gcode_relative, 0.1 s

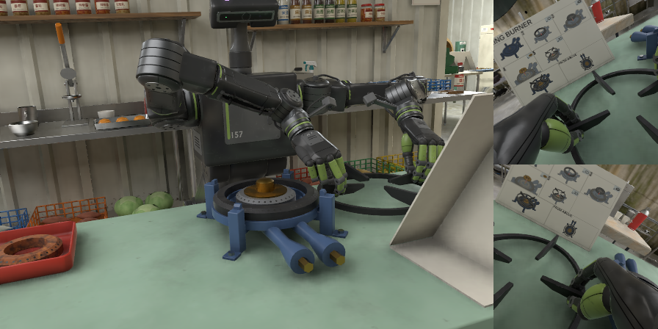R 429 72 38, 13 22 -97, 99 0 13, 2, tips 16 38 124, 23 56 125, 9 55 125, -10 40 59, -21 40 53. L 427 275 39, 13 -22 -97, -99 2 -14, 2, tips 15 -42 124, 20 -59 126, 5 -59 125, -13 -59 121, -28 -55 110. Base. Camera 1195 -368 325, -92 29 -25, 31 95 -5

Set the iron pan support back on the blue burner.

T1 G91 G1 X-0.1 Y0.0 Z3.0 A0.0 B0.0 C0.0 S0.0
T1 M100 (little) -0.4 1.0 -1.8
T2 G91 G1 X-0.6 Y0.5 Z2.3 A0.0 B0.0 C0.0 S0.0
